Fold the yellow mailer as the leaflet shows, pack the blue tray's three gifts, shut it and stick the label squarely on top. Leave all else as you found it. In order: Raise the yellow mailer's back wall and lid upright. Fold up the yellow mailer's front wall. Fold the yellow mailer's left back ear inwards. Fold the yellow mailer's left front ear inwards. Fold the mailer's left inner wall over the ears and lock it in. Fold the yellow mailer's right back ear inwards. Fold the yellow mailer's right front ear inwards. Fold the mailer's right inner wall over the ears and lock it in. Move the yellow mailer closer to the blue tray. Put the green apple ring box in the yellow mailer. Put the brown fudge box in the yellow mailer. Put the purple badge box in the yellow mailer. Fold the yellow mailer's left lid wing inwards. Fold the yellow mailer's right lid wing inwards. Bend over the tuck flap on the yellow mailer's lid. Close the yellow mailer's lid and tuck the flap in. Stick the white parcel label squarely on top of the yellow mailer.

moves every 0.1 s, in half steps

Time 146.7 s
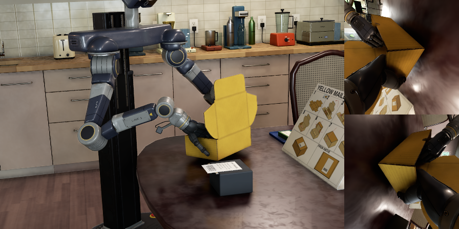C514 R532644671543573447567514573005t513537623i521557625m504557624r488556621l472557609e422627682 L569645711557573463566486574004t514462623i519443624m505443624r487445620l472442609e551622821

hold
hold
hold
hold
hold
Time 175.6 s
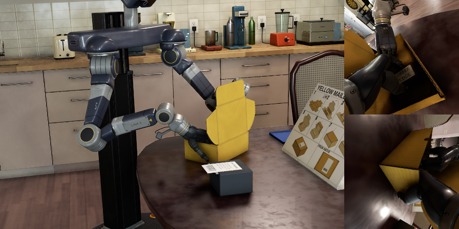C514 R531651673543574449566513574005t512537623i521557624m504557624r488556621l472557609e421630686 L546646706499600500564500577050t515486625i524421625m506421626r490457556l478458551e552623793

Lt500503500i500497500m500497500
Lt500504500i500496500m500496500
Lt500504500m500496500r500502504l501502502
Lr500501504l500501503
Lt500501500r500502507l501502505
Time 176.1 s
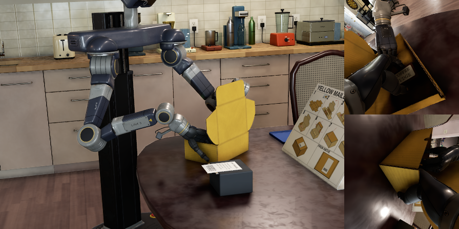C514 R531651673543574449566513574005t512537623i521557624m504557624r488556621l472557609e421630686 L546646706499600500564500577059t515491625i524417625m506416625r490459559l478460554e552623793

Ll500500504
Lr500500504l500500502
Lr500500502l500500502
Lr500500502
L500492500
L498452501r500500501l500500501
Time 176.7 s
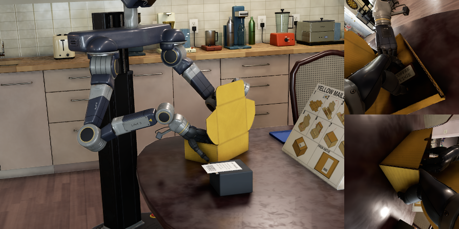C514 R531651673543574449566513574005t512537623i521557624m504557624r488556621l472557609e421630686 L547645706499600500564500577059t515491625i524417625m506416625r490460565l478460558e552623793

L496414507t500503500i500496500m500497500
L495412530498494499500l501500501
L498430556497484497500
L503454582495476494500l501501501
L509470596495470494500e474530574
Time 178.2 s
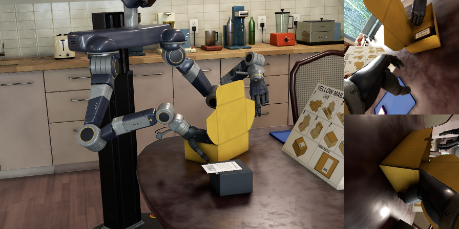C514 R531651673543574449566513574005t512537623i521557624m504557624r488556621l472557609e421630685 L593625747511599497513501599066t515493625i524413625m506413625r490460566l479461560e553621817

L605510520502476494500e525474507
L604512514502474494500e527474500
L605512505502474492500
L608514502502474492500
L607516498502472492500
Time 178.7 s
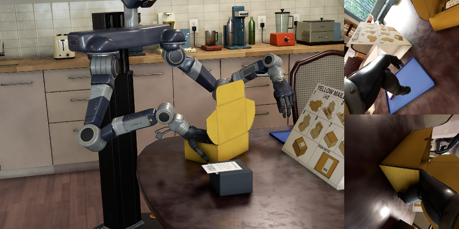C514 R531651673543574449566513574005t512537623i521557624m504557624r488556621l472557609e421630685 L622628751515599502489500599066t515493625i524413625m506413625r490460566l479461560e561613816

L607516498502472492500
L607516496502472492500
L607516496502472492500
L607516496502472492500
L602514494500474492500
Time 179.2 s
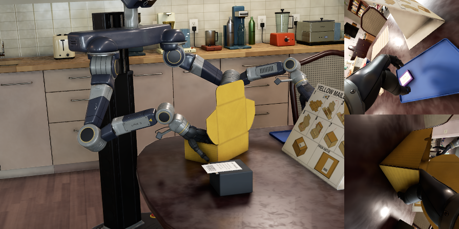C514 R531651673543574449566513574005t512537623i521557624m504557624r488556621l472557609e421630685 L653633751519598509463499593066t515493625i524413625m506413625r490460566l479461560e570601806

L568510495500482494500
L533504495501492496500
L512500495
L501498496501498498500
hold
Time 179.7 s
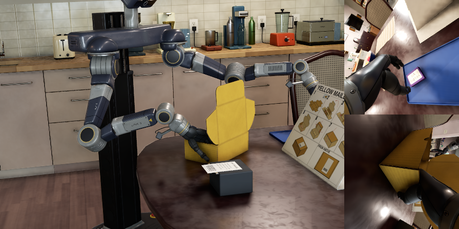C514 R531651673543574449566513574005t512537623i521557624m504557624r488556621l472557609e421630685 L663635751520597511455499589066t515493625i524413625m506413625r490460566l479461560e573593799

hold
hold
hold
L499532498
L499560498
L499560498
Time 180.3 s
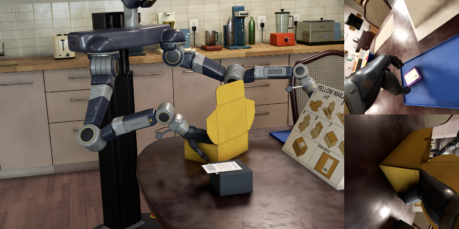C514 R531651673543574449566513574005t512537623i521557624m504557624r488557621l472557609e421630685 L663641751520597511454499589066t515493625i524413625m506413625r490460566l479461560e572595798

L499544498
L498536499
L496532499
L496520499
hold
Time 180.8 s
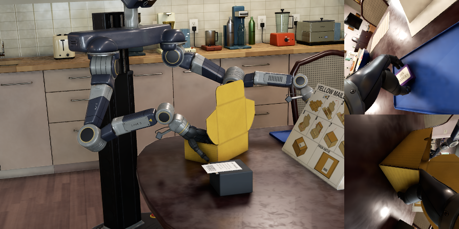C514 R531651673543574449566513574005t512537623i521557624m504557624r488557621l472557609e421630685 L663651750521597511454500589065t515493625i524413625m506413625r490460566l479461560e571597796

hold
Lt500497500i500505500m500504500
Li500506500m500505500
Lt500496500m500505500
Lt500497500i500506500m500505500
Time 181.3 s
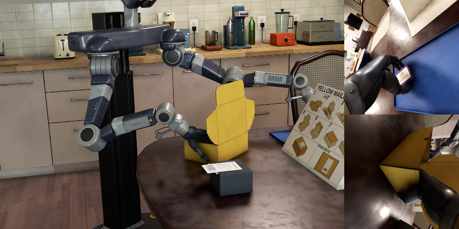C514 R531651673544574449566513574005t512537623i521557624m504557624r488557621l472557609e421630685 L663651750521597511454500589058t515490625i524416625m506418626r490460566l479461560e571597796

Lt500497500m500505500
Lt500497500i500505500m500505500
Lt500496500i500505500m500505500
Lt500496500i500505500m500505500
Lt500501500i500505500m500501500
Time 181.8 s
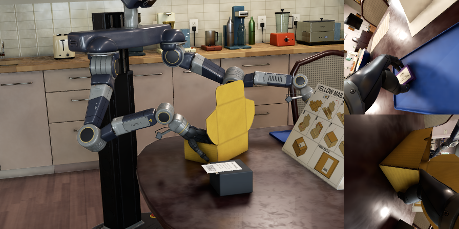C514 R531651673544574449566513574005t512537623i521557624m504557624r488557621l472557609e421630685 L663651750521597511454500589050t515487625i524421625m506425626r490460566l479461560e571597796

Li500505500
Li500505500
Li500505500
Li500505500
Li500505500
Li500506500
hold
Li500506500
Li500507500
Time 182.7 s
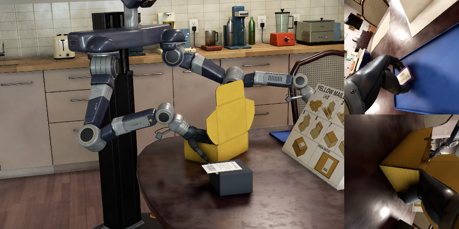C514 R531651673544574449566513574005t512537623i521557624m504557624r488557621l472557609e421630685 L663650750521597511454500589049t515489625i524425626m506424626r490460566l479461560e571597796

hold
Lt500495499i499504499m500502499
Lt501490499i499506498m500505499r500500498l500499498
Lt501486499i499508498m500506499r500500497l500500497
Lt501488499r500500497l501500497
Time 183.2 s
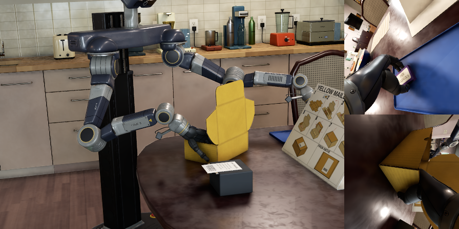C514 R531651673544574449566513574005t512537623i521557624m504557624r488557621l472557609e421630685 L663651750521597511454500589046t515487624i524426626m506426625r490460564l479461558e571597796

Lt501488499i499509499m500506499r500500497l501500497
Lr500500497
Lr500500497l500500498
Lm500506498r500500497l500500498
hold
Lr500499498l500499498
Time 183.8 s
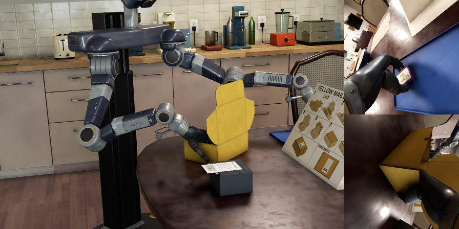C514 R531651673544574449566513574005t512537623i521557624m504557624r488557621l472557609e421630685 L663651750521597511454500589045t515487624i524426626m506427625r490460559l479461553e571597796

L498498499
L496474501
L489450501500502500500t500487498r499499498l500499499e501500525
L460450501498508501500
L426466503497514503500
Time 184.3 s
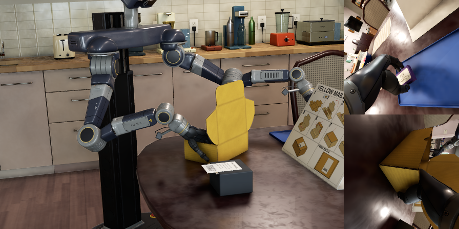C514 R531651673544574449566513574005t512537623i521557624m504557624r488557621l472557609e421630686 L657642751520597509458500591045t515487624i524427626m506427625r490458556l478459551e570600802

L405476506496518505500r500498499l500499499
L394476505494520507500
L391476504494520507500
L391476504494522507500
L392476500496524507500
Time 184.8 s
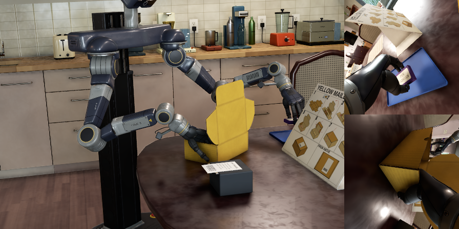C514 R531651673544574449566513574005t512537623i521557624m504557624r488557621l472557609e421630685 L628636752517599501476503597045t515487624i524427626m506427625r490457556l478458551e559616815

L391474495496524505500e464530523
L393474488495526503500e468526518
L393474481495530503500
L395474474498532501500
L397474466498534499500
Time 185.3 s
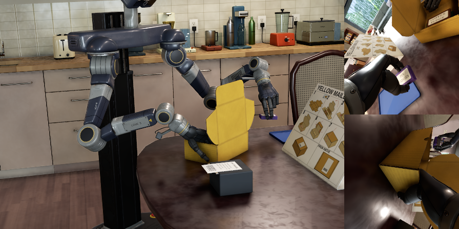C514 R531651673544574449566513574005t512537623i521557624m504557624r488557621l472557609e421630685 L599629748515599493502506600045t515487624i524427626m506427625r490457556l478458551e550624818

L397474462498536499500
L397474462498538499500
L400476458499536498500
L404480451499534496500e505500483
L411490441499532496500e511496478
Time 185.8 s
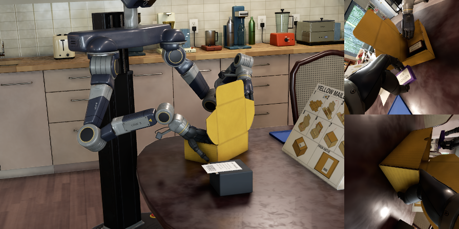C514 R531651673544574449566513574005t512537623i521557624m504557624r488557621l472557609e421630685 L572623736516598487535507594045t515487624i524427626m506427625r490457556l478458551e548626814

L418498430501530496500
L423504421501528496500
L426508416502526494500
L429512415502526494500
L429512415502526494500
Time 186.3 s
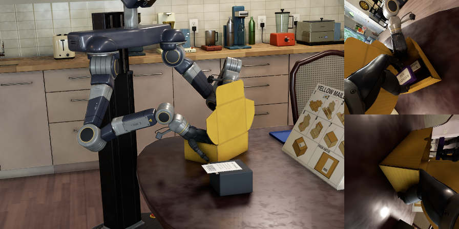C514 R531651673544574449566513574005t512537623i521557624m504557624r488557621l472557609e421630685 L551625714517597485558502581045t515487624i524427626m506427625r490457556l478458551e553623802

L446510436502520494500
L469506464501512496500
L487500486
L497500497
hold
hold
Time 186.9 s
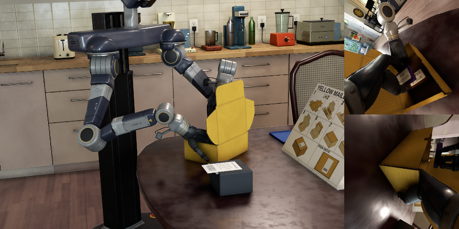C514 R531651673544574449566513574005t512537623i521557624m504557624r488557621l472557609e421630685 L545626707518597484564500577045t515487624i524427626m506427625r490457556l478458551e555621794

Lt502487499
hold
hold
L502500501
hold
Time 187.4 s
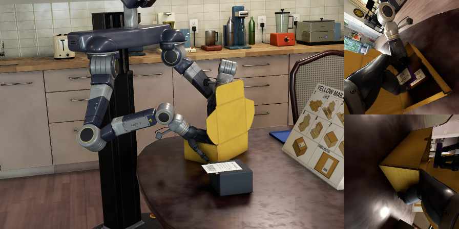C514 R531651673544574449566513574005t512537623i521557624m504557624r488557621l472557609e421630685 L546626707518597484564501577045t515487624i524427626m506427625r490457556l478458551e555621794

hold
L501532498e490510512
L501562496500498500500
L502558499
L500542500
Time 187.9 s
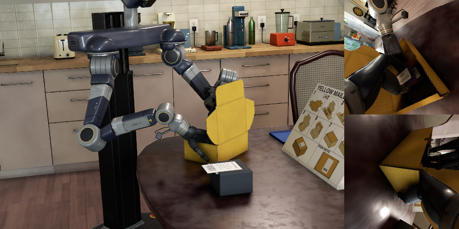C514 R531651673544574449566513574005t512537623i521557624m504557624r488557621l472557609e421630686 L546636706518597485564501577045t515487624i524427626m506427625r490457556l478458551e551625797

L500532500
L498526499t500490499i500506499m499504499
L500514500t500497500i500502500m500501500
L500506500t500501500i500499500m500499500
Lt500502500i500498500m500498500
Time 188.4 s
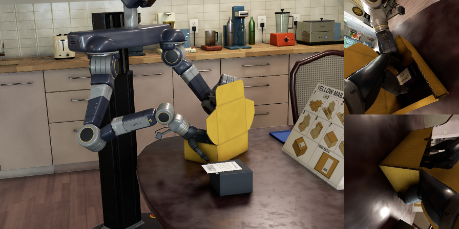C514 R531651673544574449566513574005t512537623i521557624m504557624r488557621l472557609e421630686 L546641706518597484564501577048t515489624i524426626m506426625r490457556l478458551e548627799

Lt500503500i500497500m500497500
Lt500504500i500496500m500496500
Lt500507500i500487499m500489500r500502504l500502504
Lt500503500i500489499l500501503
Lm500493500r500502507l501502506
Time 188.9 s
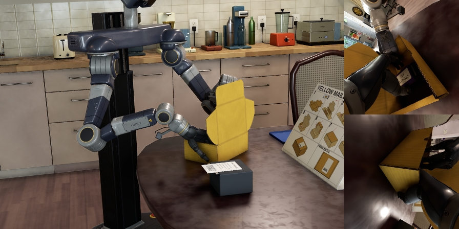C514 R531651673544574449566513574005t512537623i521557624m504557624r488557621l472557609e421630686 L546641706518597484564501577066t515495624i524413625m506415625r490459559l478459554e548627799

Lt500499500i500499500r500500504l501500503
Lt500499500r500500504l500500503
Lt500499500l500500502
Lr500500502
Lr500500502
Ll500500501
L500492500r500501501
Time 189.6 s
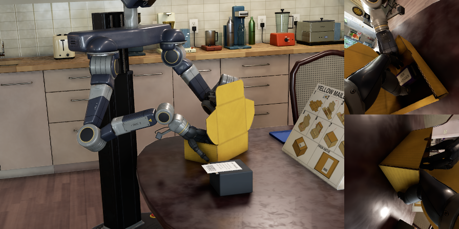C514 R531651673544574449566513574005t512537623i521557624m504557624r488557621l472557609e421630686 L546641706518597485564501577066t515494624i524413625m506413625r490459566l478460559e548627799

L498452501
L495412503l501501501
L495408503
L498426501
L500458500
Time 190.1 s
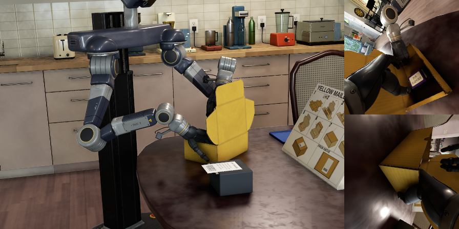C514 R531651673544574449566513574005t512537623i521557624m504557624r488557621l472557609e421630686 L545623707518597484564501577066t515494624i524413625m506413625r490460566l479461560e556619793

hold
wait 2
L500500500i500499500
Lt500504501i499494501m500497501r500501505l500500501
Lt500511501i498491501m499490501r499499524l501503513
Lt500516499i497486499m498485500r497473549l499491537
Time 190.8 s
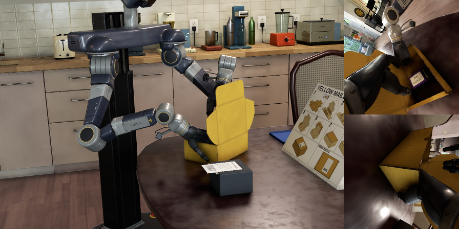C514 R531651673544574449566513574005t512537623i521557624m504557624r488557621l472557609e421630686 L545621707518597484564501577076t515499625i523407626m506409626r490462575l479463564e557618792

Lt500513498i498488498m498485499r497443548l493458546
Li499492498r499444527l491438527
Lr500462505l495450504
Lr500482498l499474493
Lt500501500l501490495
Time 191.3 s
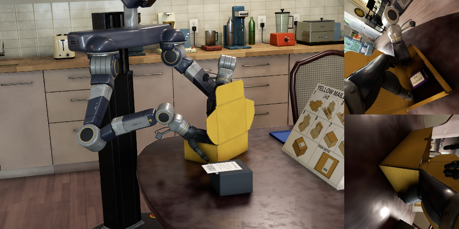C514 R531651673544574449566513574005t512537623i521557624m504557624r488557621l472557609e421630686 L545621707518597484564501577096t515512623i521394624m504394625r487395622l472399604e557618792

hold
L499500502497502497500t500490501i500510501m500506500r500505500l500502501
L501502511486508490500t500487501i500516501m500512500r500512500l500508504e490516528
L503504518475512484500t500486501i500514500m500512500r500512500e476532547
L506504523470514483500i500505500m500512500r500511500
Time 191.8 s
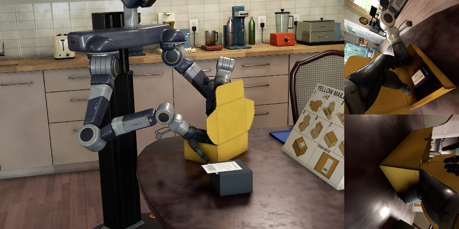C514 R531651673544574449566513574005t512537623i521557624m504557624r488557621l472557609e421630686 L546621709523594474568504574078t515500626i521410625m504405625r487405622l472403606e554622798

L513504529470516481500i500504500m500505500r500505500l500508503
L525502543470516483500t500497498m500505500r500505500
L538498557469514485500t500501500i500505500
L551496567469514485500t500501500i500501500m500501500r500501500
L558496565469514485500t500495500i500502500m500501500r500501500
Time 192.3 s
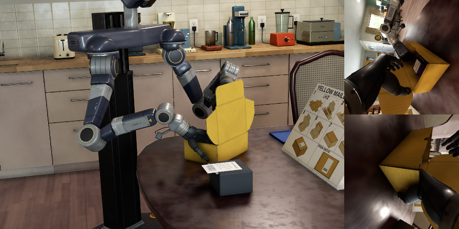C514 R531651673544574449566513574005t512537623i521557624m504557624r488557621l472557609e421630685 L556620722531575441579514559068t515496625i521415625m504413625r487412622l472411609e537633813

L561496547469512485500t501487500i500505500m500503500
L562498524467512486500t500500499i500499500m500501500
L560498503467512486500t500503500
L560498488467512486500
L559498482467512486500
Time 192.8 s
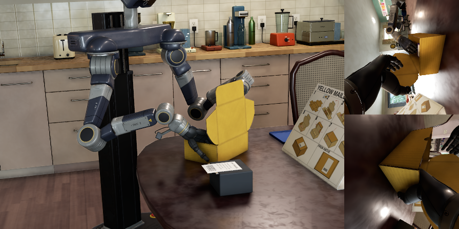C514 R531651673544574449566513574005t512537623i521557624m504557624r488557621l472557609e421630685 L573618724531547418587520544064t515493624i521414625m504414625r487413622l472411609e531636816

L555498483470510489500
L532500489481506492500
L514500496493502496500
hold
hold
L498500499500500500500
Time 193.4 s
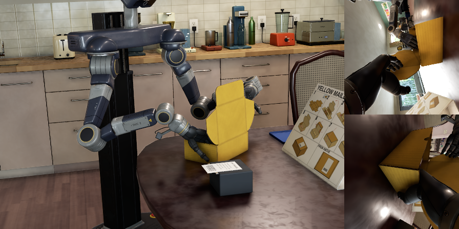C514 R531651673544574449566513574005t512537623i521557624m504557624r488557621l472557609e421630685 L579618722529536411590521538064t515493625i521414625m504414625r487413622l472411609e534635814

hold
L497500495
L490500485501496498500
L484500475503492497500e490504499
L481500472503492497500e490504499
L480500477503490497500
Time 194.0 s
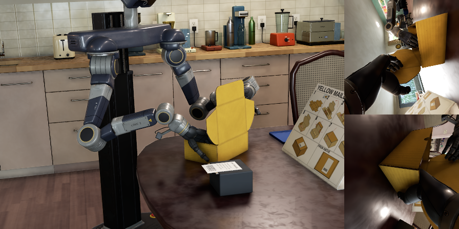C514 R531651673544574449566513574005t512537623i521557624m504557624r488557621l472557609e421630686 L577618718534536413589519542064t515493625i521414625m504414625r487413622l472411609e532635814

L473502492506488500500
L467502505508488500500
L461498512506494502500
L455496512500506506500t500497500
L451494511497520512500t501495500
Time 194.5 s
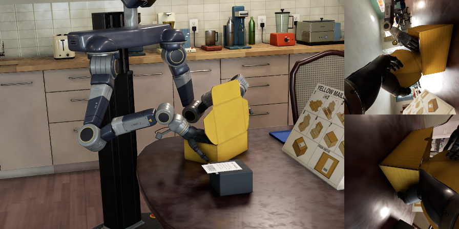C514 R531651673544574449565513575005t512537623i521557624m504557624r488557621l472557609e421630686 L569618719538540417585518549069t514497624i521414625m504414625r487413622l472411609e524639813

L449492504494528513500
L448490493492532514500t501492500
L449490481492528514500
L457492462499514510500t500493500
L464494446507500506500
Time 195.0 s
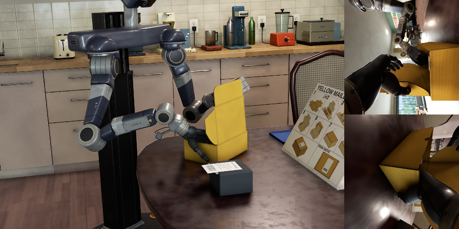C514 R531651673544574449565513575005t512537623i521557624m504557624r488557621l472557609e421630686 L555616716515540409591531528065t516494624i521414625m504414625r487413622l472411609e526638812

L475496434510488501500t499494500e521494492
L488500434513480498500t499495501
L498502441514480496500
L505502447511480497500
L511504453511482497500
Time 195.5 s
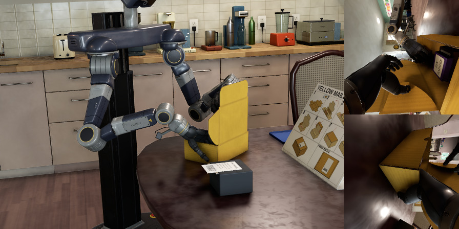C514 R531651673543574449566513574005t512537623i521557624m504557624r488557621l472557609e421630685 L553616700529550418585525546062t516490625i521414625m504414625r487413622l472411609e533636808

L511504462509486496500
L506502479505492497500t499500499
hold
Lt498502499
Lt498502500
Lt498503500
